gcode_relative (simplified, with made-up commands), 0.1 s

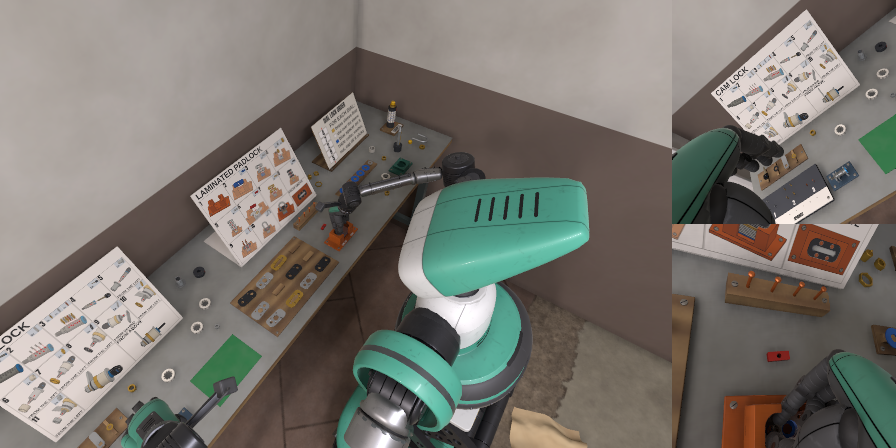R 500 -246 38, -23 23 -95, 81 -49 -32, 0, tips 14 35 124, 16 57 125, 6 44 72, -10 40 64, -21 39 58. L 328 498 381, 0 0 -100, -100 0 0, 96, tips 15 12 123, 21 -106 124, 4 -106 125, -13 -107 122, -28 -104 102. Base. Camera 11 466 1127, 36 -52 -77, -82 -57 0

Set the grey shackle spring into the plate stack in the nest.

T1 G91 G1 X0.0 Y0.2 Z0.4 A0.0 B0.0 C0.0 S5.7
T1 M100 (index) -0.1 1.0 0.0
